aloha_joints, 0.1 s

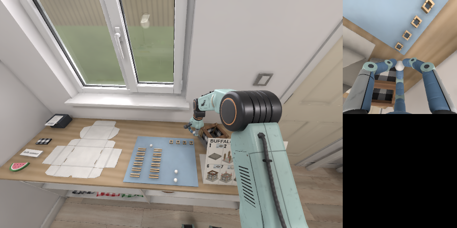R joints -8 42 83 -1 47 4, 563 84 141, 1 1 -100, 100 9 1, 16, tips 0 -17 146, 14 7 146, -14 8 146. Torso joints 284. Base. Camera 55 215 790, 73 5 -69, 6 -100 0
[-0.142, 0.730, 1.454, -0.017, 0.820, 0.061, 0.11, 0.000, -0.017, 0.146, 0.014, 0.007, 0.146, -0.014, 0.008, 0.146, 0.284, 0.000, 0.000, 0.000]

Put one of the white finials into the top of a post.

[-0.054, 0.693, 1.478, -0.014, 0.834, 0.014, 0.01, 0.000, -0.005, 0.140, -0.001, -0.001, 0.138, 0.001, 0.000, 0.137, 0.284, 0.000, 0.000, 0.000]
